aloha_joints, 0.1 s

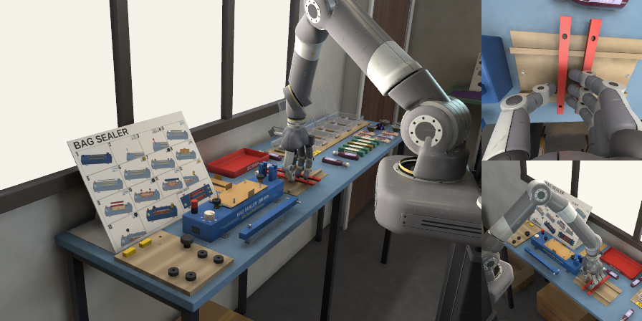R joints 24 46 -29 103 18 42 28, 426 -416 28, -2 -7 -100, -29 -95 7, 22, tips 0 -23 176, 30 21 178, 0 22 178, -30 21 178. Torso joints 771. Base. Camera 196 1032 595, 27 -90 -34, -96 -29 3
[0.426, 0.807, -0.502, 1.801, 0.316, 0.730, 0.482, 0.14, 0.000, -0.023, 0.176, 0.030, 0.021, 0.178, 0.000, 0.022, 0.178, -0.030, 0.021, 0.178, 0.771, 0.000, 0.000, 0.000]

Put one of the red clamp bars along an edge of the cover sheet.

[0.413, 0.801, -0.502, 1.815, 0.321, 0.721, 0.491, 0.15, 0.000, -0.024, 0.176, 0.030, 0.021, 0.178, 0.000, 0.022, 0.178, -0.030, 0.022, 0.178, 0.771, 0.000, 0.000, 0.000]
